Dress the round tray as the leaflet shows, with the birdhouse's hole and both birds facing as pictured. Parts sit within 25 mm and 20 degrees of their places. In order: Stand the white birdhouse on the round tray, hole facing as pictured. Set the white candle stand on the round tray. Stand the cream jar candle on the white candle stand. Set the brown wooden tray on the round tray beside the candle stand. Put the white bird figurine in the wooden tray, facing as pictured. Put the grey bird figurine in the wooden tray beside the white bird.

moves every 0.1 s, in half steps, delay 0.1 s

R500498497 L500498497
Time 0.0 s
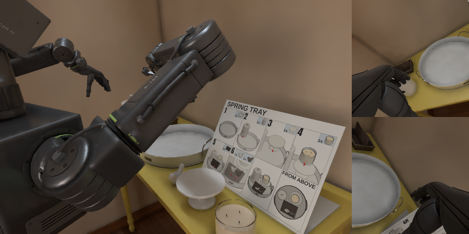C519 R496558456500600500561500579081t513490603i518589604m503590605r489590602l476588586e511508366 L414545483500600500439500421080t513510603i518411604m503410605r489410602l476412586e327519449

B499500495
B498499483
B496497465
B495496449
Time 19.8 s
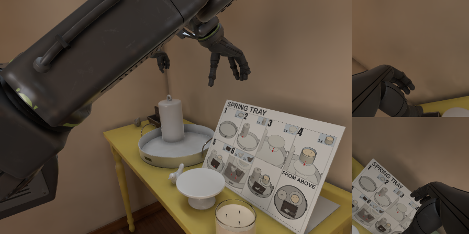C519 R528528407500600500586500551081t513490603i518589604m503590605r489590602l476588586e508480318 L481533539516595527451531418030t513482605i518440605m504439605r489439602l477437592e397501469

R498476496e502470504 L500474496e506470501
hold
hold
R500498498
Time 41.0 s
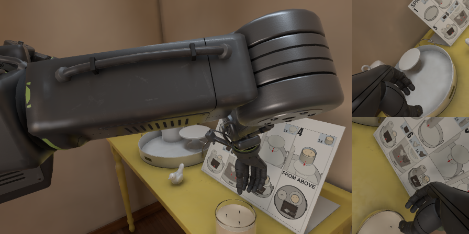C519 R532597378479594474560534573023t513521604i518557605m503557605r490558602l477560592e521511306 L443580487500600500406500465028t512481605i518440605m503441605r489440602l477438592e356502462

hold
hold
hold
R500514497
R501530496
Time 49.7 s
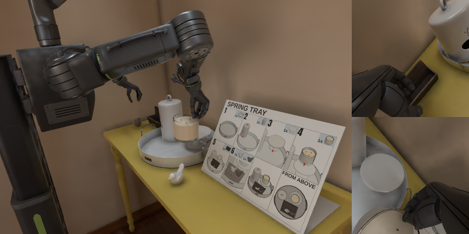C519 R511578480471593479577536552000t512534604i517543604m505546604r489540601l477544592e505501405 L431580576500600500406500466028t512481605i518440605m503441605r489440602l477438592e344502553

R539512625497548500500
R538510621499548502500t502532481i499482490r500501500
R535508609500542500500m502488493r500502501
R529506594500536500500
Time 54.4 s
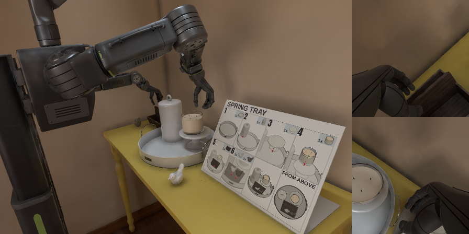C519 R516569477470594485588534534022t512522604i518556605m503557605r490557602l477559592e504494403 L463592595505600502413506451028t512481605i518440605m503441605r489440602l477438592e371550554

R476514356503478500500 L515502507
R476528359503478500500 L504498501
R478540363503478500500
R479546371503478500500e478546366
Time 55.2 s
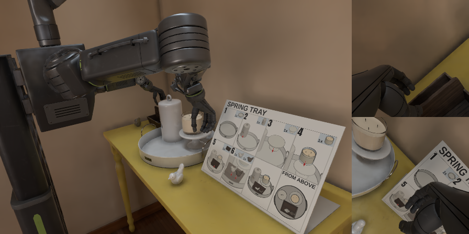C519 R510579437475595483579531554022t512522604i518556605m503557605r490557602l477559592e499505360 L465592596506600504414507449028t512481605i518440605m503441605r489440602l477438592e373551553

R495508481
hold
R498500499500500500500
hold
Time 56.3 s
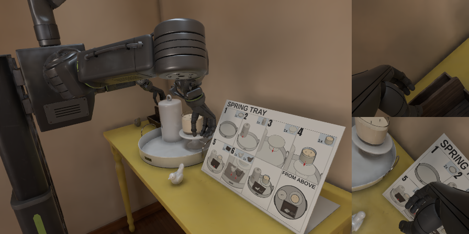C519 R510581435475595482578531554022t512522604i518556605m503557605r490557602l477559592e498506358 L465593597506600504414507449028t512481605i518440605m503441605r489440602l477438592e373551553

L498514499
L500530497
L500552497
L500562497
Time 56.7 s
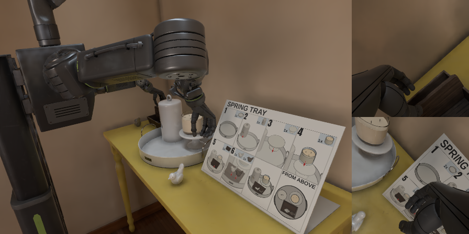C519 R510581435475595482578531554022t512522604i518556605m503557605r490557602l477559592e498506358 L465597597506600504414507449028t512481605i518440605m503441605r489440602l477438592e374553553

L498560499
L498548496
L497528497
hold
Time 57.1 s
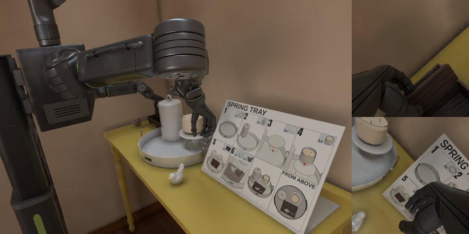C519 R510581435475595482578531554022t512522604i518556605m503557605r490557602l477559592e498506358 L465605597506600504414507449028t512481605i518440605m503441605r489440602l477438592e375556551

hold
Lt500496500i500502500m500503500r501502500l500501500
Lt500494500i500504500m500505500r501504500l500503500
hold
Lt500495500i500504500m500505500r500504500l500503499
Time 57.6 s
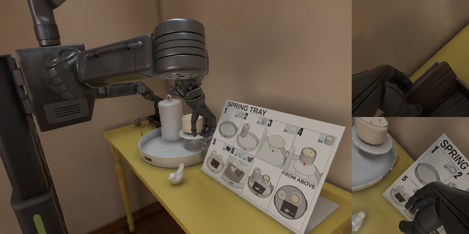C519 R510581435475595482578531554022t512522604i518556605m503557605r490557602l477559592e498506358 L465606596506600504414507449021t512478605i518443605m503444605r490443602l477440592e375556551

Lt500496500i500504500m500505500r500504500l500504499
Lt500495500i500504500m500505500r500504500l500505500
Lt500495500i500504500m500505500r500504500l500504500
Lt500495500i500504500m500505500r500504500l500504500
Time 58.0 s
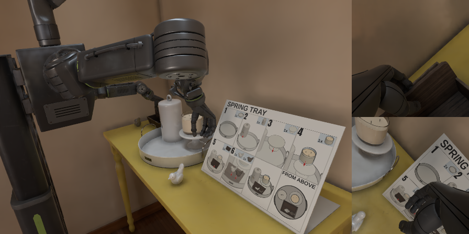C519 R510581435475595482578531554022t512522604i518556605m503557605r490557602l477559592e498506358 L465606596506600504414507449012t512473605i518447605m503449605r490447602l477444591e375556551

Lt500495500i500504500m500501500r500504500l500505500
Lt500495499i500504500r500504500
Lt500500499i500504500r500504500l500504500
Lt500498499i500501500m500502499r500499500l500506500
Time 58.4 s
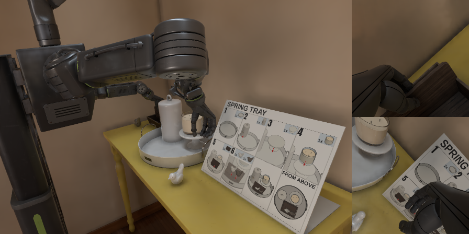C519 R510581435475595482578531554022t512522604i518556605m503557605r490557602l477559592e498506358 L465606596506600504414507449005t512469605i518451605m503451606r490451602l477450592e375556551

Lt502485494i500506497m501505498r500502499
Lt504471487i499512494m501508496r500503499
L500496497t505464479i499517491m501510495r500504499
L500486497t505466480l501503499
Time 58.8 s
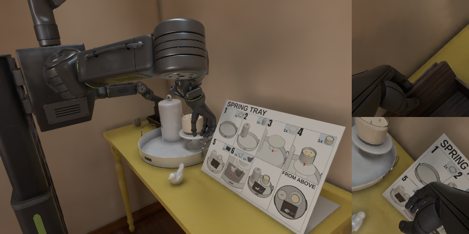C519 R510581435475595482578531554022t512522604i518556605m503557605r490557602l477559592e498506358 L465606597506600504414507449001t513467604i517452605m504453605r490453602l477454592e375556551

L498472499t504468481i499518491m500510495r501504498
L498450499i500520491
L498434499i499521490r500502499
L498424499
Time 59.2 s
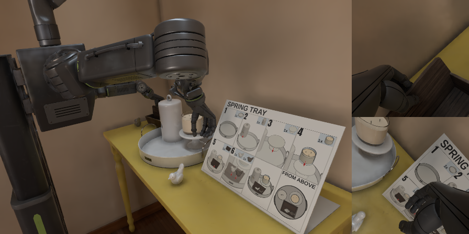C519 R510581435475595482578531554022t512522604i518556605m503557605r490557602l477559592e498506358 L465602596506600504414507449001t515465604i520451605m503453605r490454601l478456591e374554552

L498426499
L498440499
L498456499
L500474497t501469481l501501500
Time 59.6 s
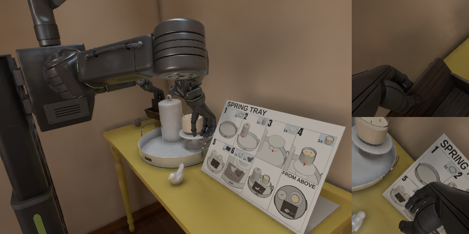C519 R510581435475595482578531554022t512522604i518556605m503557605r490557602l477559592e498506358 L465591597506600504414507449001t515465604i520451605m503453605r489455601l478456591e373551553

hold
hold
Lt500469482
hold
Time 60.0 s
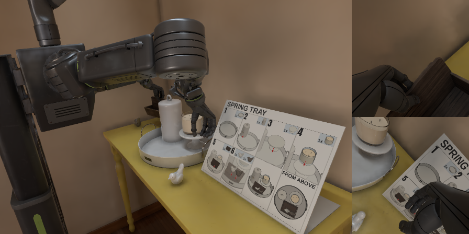C519 R510581435475595482578531554022t512522604i518556605m503557605r490557602l477559592e498506358 L465589596506600504414507449001t515465604i520451605m503453605r489455601l478456592e373550554

hold
L495478491
L492458481
L490426468
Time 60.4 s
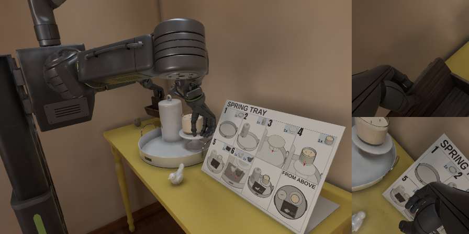C519 R510581435475595482578531554022t512522604i518556605m503557605r490557602l477559592e498506358 L465587596506600504414507449001t515465604i520451605m503453605r489455601l478456592e372549554

L487404456500502500500t499469482i497521490l501502499
L486382447
L484372440500504500500
L484364440e485444519
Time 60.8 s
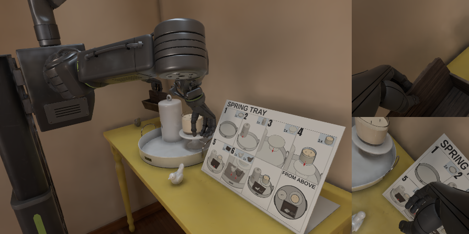C519 R510581435475595482578531554022t512522604i518556605m503557605r490557602l477559592e498506358 L463572589506600504414507450000t514465604i517451605m503453605r489455601l478457591e369544556

L484364438500504500500e488428521
L484364435e488418521
L485366430500504500500e493420518
L489376419e506426515
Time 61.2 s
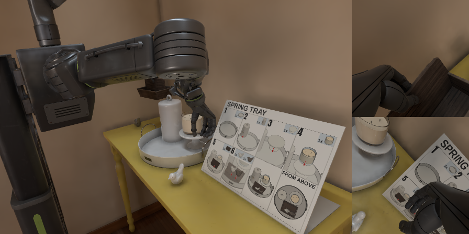C519 R510581435475595482578531554022t512522604i518556605m503557605r490557602l477559592e498506358 L461550579506600505413508451000t514465604i516451605m503453605r489455601l478457591e366531560

L496388404498504499500t499470483i500522489m501510495l500499500e508426512
L506410386e520418511
Re502498504 L514432372498504499500e523410506
L521458362e534410502
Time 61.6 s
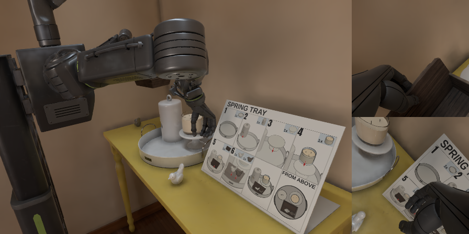C519 R510580435475595482578531554022t512522604i518556605m503557605r490557602l477559592e498506358 L461533563507600504412509453001t513466604i518451605m503453605r489455601l478456591e368518561

L526476358500504500500e547412500
L528490355e559418497
L531494355e574416491
L531498355500504500500e588414481
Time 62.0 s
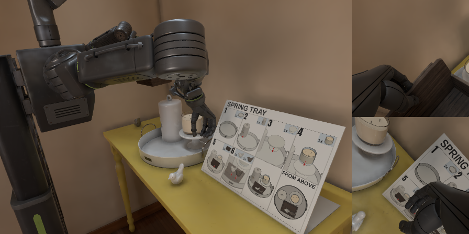C519 R510580435475595482578531554022t512522604i518556605m503557605r490557602l477559592e498506358 L466529540507600505411509455001t513466604i518452605m503453605r489455601l478456591e377504561

L531498355e594406471
L531500355500504500500e598396456
L530502356e601388440
L532506358500504500500e600384422
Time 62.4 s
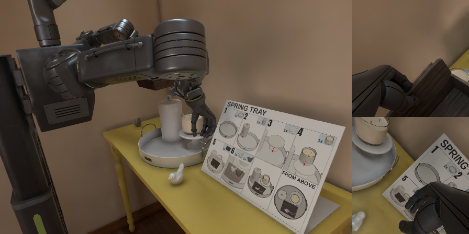C519 R510581435475595482578531554022t512522604i518556605m503557605r490557602l477559592e498506358 L471529516507600505411509456001t513466604i518452605m503453605r489455601l478456591e393488555

L529518361e599388405
L525544375e593404396
L518574396500502497500e588424393
L506606433e581462417
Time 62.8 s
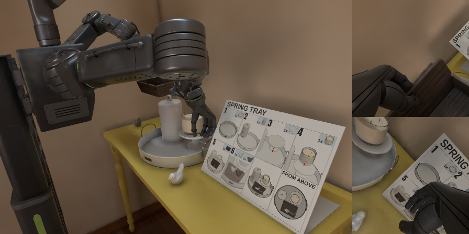C519 R510581435475595482578531554022t512522604i518556605m503557605r490557602l477559592e498506358 L477534494507600505410509457001t513466604i518452605m503453605r489455601l478456591e409471539

L497626466t498469482i498520490r501502499l499501500e579508451
L488638498e573550487
L484642516e567576506
L482642522e562590512
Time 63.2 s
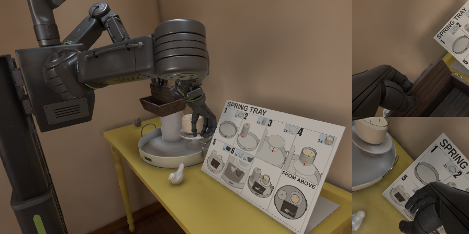C519 R510581435475595482578531555022t512522604i518556605m503557605r490557602l477559592e498506358 L477555488508600505410510458001t513466604i518452605m503453605r490454601l477456591e422475533

L482640522e557598516
L482632519l501502499e547604518
L483620517e536606519
L487594515e522588521
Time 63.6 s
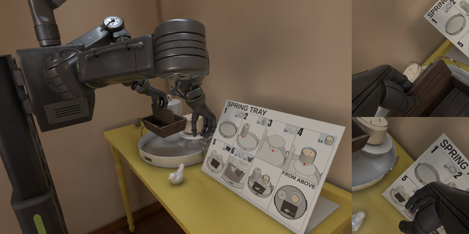C519 R510581435475595482578531555022t512522604i518556605m503557605r490557602l477559592e498506358 L475578492508600505410510458001t513466604i518452605m503453605r490454601l477456591e431491536

L488568511e514564511
L492538509500500500500
hold
hold
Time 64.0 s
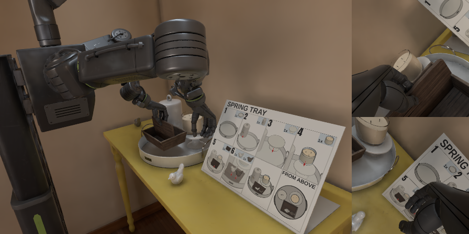C519 R510581435475595482578531554022t512522604i518556605m503557605r490557602l477559592e498506358 L473590494508600505410509458001t513466604i518452605m503453605r490454601l478456591e432500537

hold
hold
hold
hold
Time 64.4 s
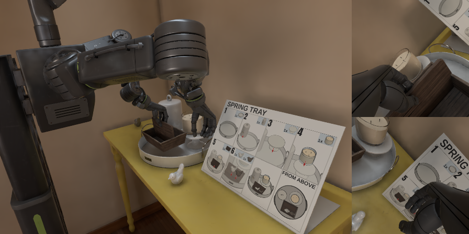C519 R510581435475595482578531555022t512522604i518556605m503557605r490557602l477559592e498506358 L473590494508600505410509458001t513466604i518452605m503453605r490454601l478456591e432500537

hold
hold
L497512503499498502500
L497530503497496503500
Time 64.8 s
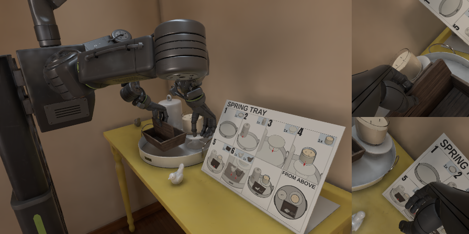C519 R510581435475595482578531554022t512522604i518556605m503557605r490557602l477559592e498506358 L473590494508600505410509458001t513466604i518452605m503453605r490454601l478456591e432500537

L499550504496494505500
L500560503495492506500e515550494
L500556503e513542497
L499548502e512538492
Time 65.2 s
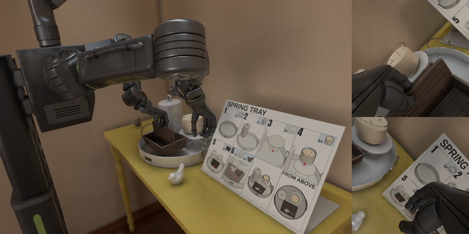C519 R510581435475595482578531554022t512522604i518556605m503557605r490557602l477559592e498506358 L474598494505600503411505455001t513466604i518452605m503453605r490454601l478456591e434507537

L499538502e507530498
L499530502e505526497
L499518502e502516501
Lt499477488i498516492m501507496r500501500l501501500e503508497
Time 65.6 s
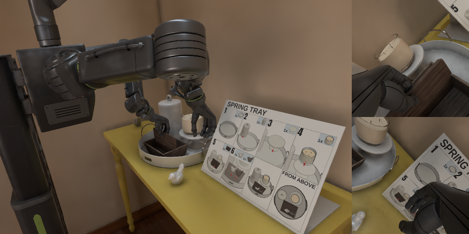C519 R510581435475595482578531555022t512522604i518556605m503557605r490557602l477559592e498506358 L474605495504600502411505454001t513466604i518452605m503453605r490454601l478456591e435512536

L497502500t499492497i499506498m500503499
Lt500501500i501499500m500499500r500499500l500499500
Lt500501500i502498500l500498500
Lt500501500i501498500m500498500r500497500
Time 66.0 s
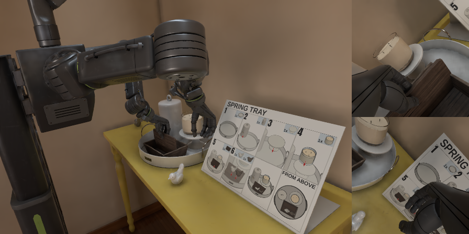C519 R510581435475595482578531555022t512522604i518556605m503557605r490557602l477559592e498507358 L474605495504600502411505454004t513468604i518451605m503453605r490454601l478456591e436512536

R497498500 Lt500501500i501498500m500497500r500497500l500497500
Lt500507500i501494500m500494500r500494500l499493500
Lt500513499i500490500m500490500r500491501l499489500
Lt500510500i499492500m500492500r500491501l500491501
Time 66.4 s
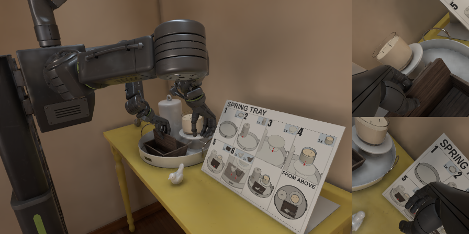C519 R510581435475595482578531554022t512522604i518556605m503557605r490557602l477559592e498507358 L474606495504600502411505454012t513472605i519446605m503448605r490449601l477451591e436512536

Li499497500l500491500
hold
hold
Ll500498500
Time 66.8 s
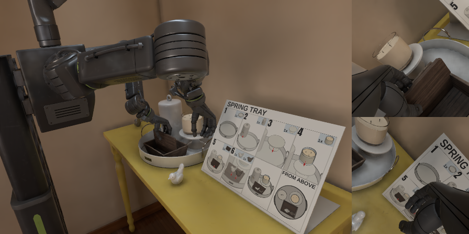C519 R510581435475595482578531554022t512522604i518556605m503557605r490557602l477559592e498506358 L474606495504600502411505454026t513480604i518441605m503442605r490442602l477441591e436512536

Lr499499500
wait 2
R488514505t500497500i500503500m500503500r500503500l500503500 L497480500
R474532512 L499458502
R457560521e520534532 L501424508e479436513
